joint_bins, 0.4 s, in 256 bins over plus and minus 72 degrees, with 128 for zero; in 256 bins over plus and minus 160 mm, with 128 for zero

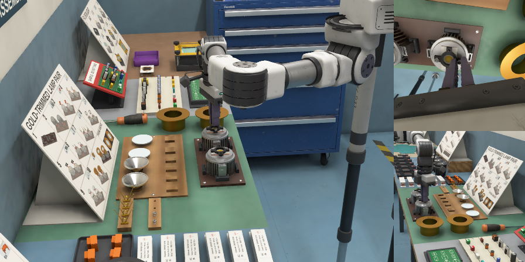R joints -37 94 92 130 87 86 70, 562 -174 87, 0 0 -100, 28 -96 0, 8. Torso joints 587. Base. Camera 766 1242 741, -10 -90 -43, -99 12 -2

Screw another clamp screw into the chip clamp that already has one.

127 126 127 129 129 129 219 0 128 128 128 128
